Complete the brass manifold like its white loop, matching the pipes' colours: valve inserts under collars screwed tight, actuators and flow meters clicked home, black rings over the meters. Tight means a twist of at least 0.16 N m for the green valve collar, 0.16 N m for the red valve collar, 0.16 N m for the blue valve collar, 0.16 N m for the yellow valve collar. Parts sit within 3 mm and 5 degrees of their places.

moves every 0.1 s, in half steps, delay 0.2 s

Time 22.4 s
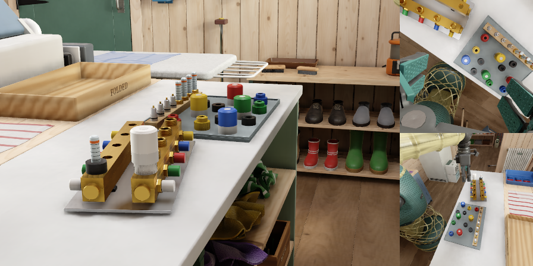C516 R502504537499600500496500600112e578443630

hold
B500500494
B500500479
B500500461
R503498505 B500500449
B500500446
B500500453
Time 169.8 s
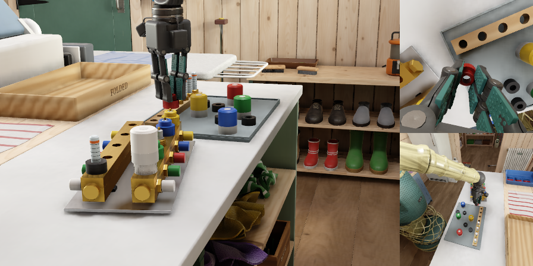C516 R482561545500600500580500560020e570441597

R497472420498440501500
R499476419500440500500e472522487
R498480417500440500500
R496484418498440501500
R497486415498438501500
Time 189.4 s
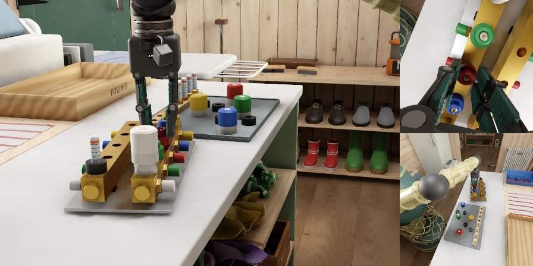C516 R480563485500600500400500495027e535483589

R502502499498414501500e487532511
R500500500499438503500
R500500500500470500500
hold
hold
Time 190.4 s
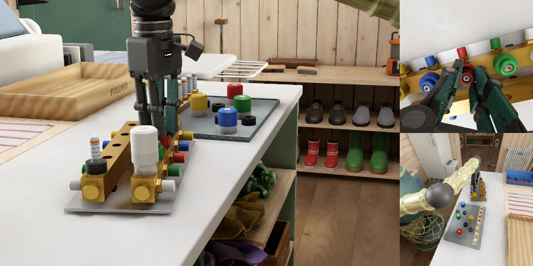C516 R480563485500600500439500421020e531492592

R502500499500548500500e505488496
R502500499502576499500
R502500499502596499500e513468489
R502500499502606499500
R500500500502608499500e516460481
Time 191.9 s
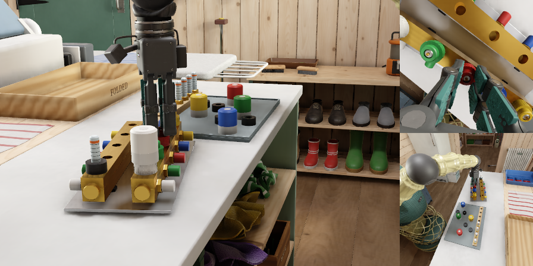C516 R480563485500600500488500599020e544466579

R498500501504610499500e534460448
R498500501504610499500
R498500501504608499500e536464439
R498500501504610499500
R499500503504598499500e534472439
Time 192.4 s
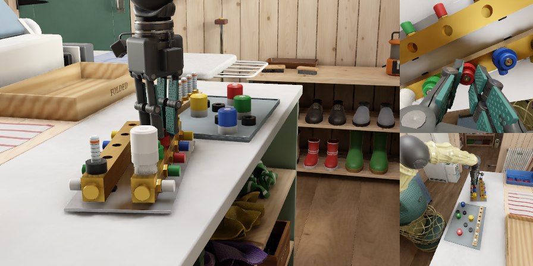C516 R480563485500600499579500562020e552455566

R499498503502574499500
R499498503502546499500
R499498503502522499500
hold
hold
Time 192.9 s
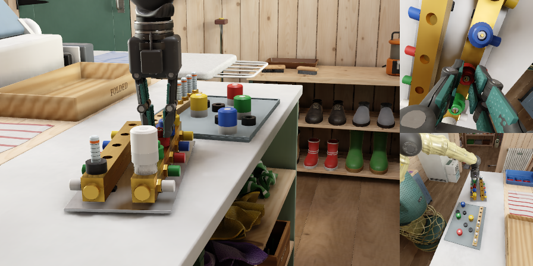C516 R480563485500600499599500489020e560448553

R499498503502498499510
R499498503502498499507
R500500500
hold
R501500497500496500500
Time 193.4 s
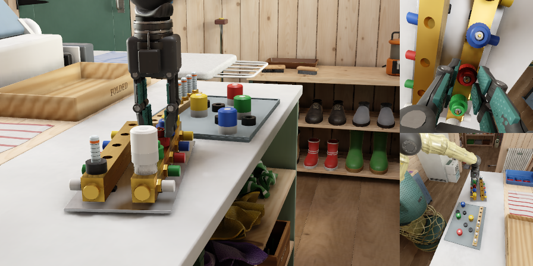C516 R479563485500600500599500486027e561448552

R502500499501484502500
R503500501500466500500e486510525
R502500499500432500500
R498502501500404500500e463528559
R500502500498392501500
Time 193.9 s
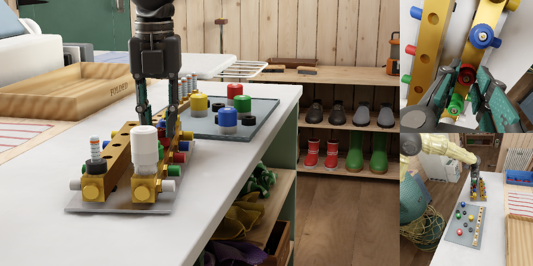C516 R480563485500600500600500499027e559449554

R500500500498390501500e460540563
R500500500500388500500
R500500500500388500500e465544552
R502500499498390501500
R500500500498390501500e467546547
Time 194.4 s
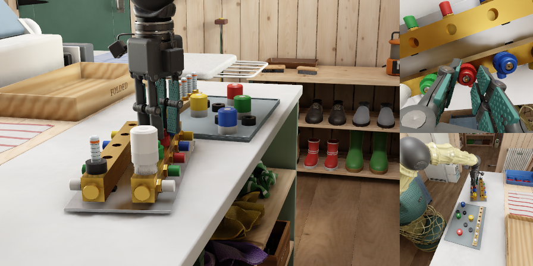C516 R480563485500600500556500583027e550458569

R500498500500388500500
R500500500500388500500e471548537
R502500499500390500500
R502500499500390500500e474550532
R500500500498390501500
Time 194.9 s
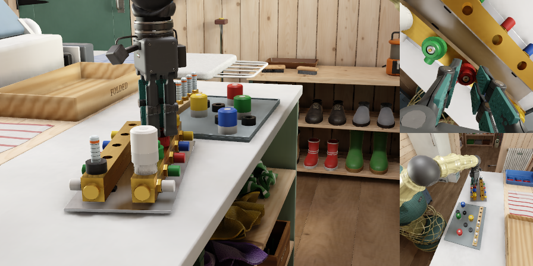C516 R480563485500600500456500590027e541470582

R500502500497390499500e478546526
R502500499500390500500e480544521
R502500499500392500500
R499500498498394501500e485540517
R500500500498396501500
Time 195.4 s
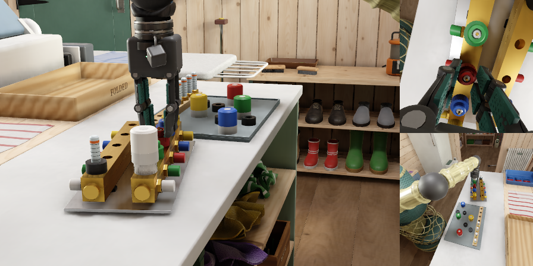C516 R480563485500600500400500509027e535482589

R500500500498404501500e485536512
R502500499500418500500
R500502500500448500500
hold
hold
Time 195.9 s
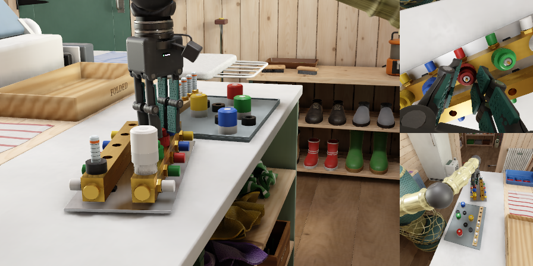C516 R480563485500600500432500426027e531492592

R502500499500500500473
hold
hold
hold
R500500500500502500500
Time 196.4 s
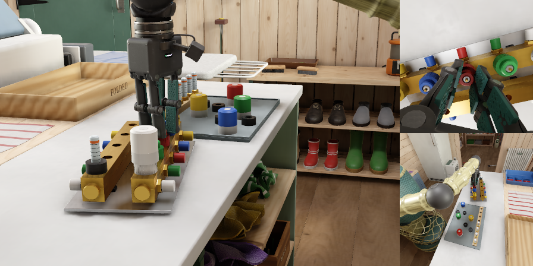C516 R480563485500600500439500421021e531492592

R500500500500528500500e502496499
R500500500500562500500
R500500500502586499500e510474492
R500500500502598499500
R500500500502604499500e515462483
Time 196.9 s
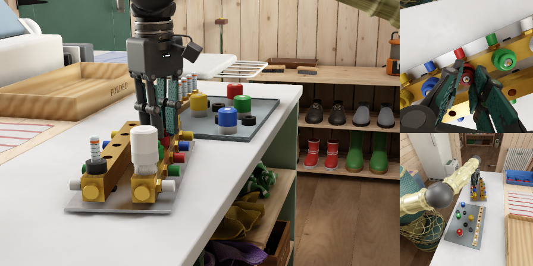C516 R480563485500600500423500436020e532490592

R500500500502608499500e516462481
R500500500502610499500
R500500500501610497500e518458476
R500498500503610497500e518460476
R500498500503610497500
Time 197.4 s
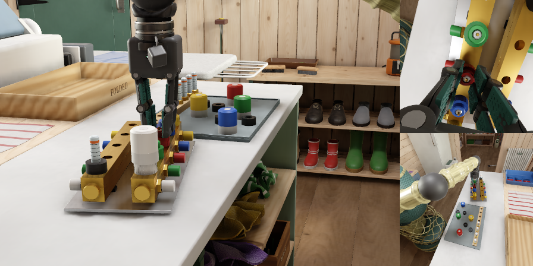C516 R480563485499600499404499528020e536480588

R500498500502610499500e524454469
R500498500503610501500
R500498500502610499500e527454464
R500498500504610499500
R500498500504610499500e531456454
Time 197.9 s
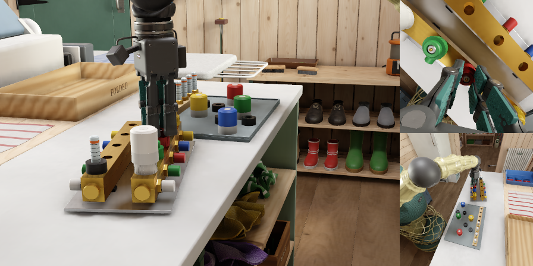C516 R480563485500600499475501597020e542468580

R500498500504610499500
R500498500502610499500e535458448
R500498500504610500500e536460443
R500498500504610499500
R500498500502610499500e539466435
